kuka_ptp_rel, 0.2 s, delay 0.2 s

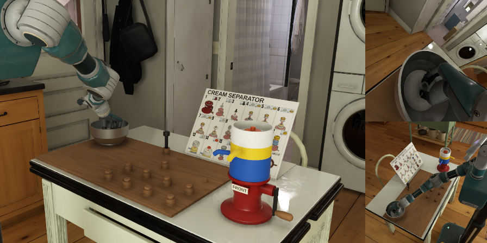R joints 54 -12 -86 38 23 -49 67, 614 186 806, -1 0 -100, 99 12 -1, 17, tips 15 30 124, 23 62 125, 6 62 125, -10 40 57, -21 40 52. Torso joints 815. Camera -517 -962 1329, 80 53 -27, 56 -83 2

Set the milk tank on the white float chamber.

PTP_REL {A1 1.41, A2 8.04, A3 0.12, A4 14.17, A5 0.36, A6 -7.96, A7 4.22}
GRIP(2.6)
SET_ring({ring_x 0.4, ring_y 1.7, ring_z -0.7})
SET_little({little_x -0.5, little_y 1.2, little_z -1.3})
